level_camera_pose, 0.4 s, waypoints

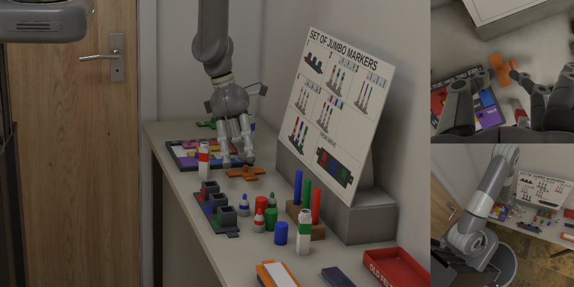R 94 624 1635, 33 94 -10, -15 -5 -99, 28, tips 0 -27 176, 30 123 159, 0 24 178, -30 124 157. Base. Camera 691, 1 35 94, 100 -3 0
R523656659533594490485495401028t500500500i500500500m500500500r500500500 B500500500

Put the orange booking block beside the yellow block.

R523658659533594490485495401028t500501500i500503498r500500501
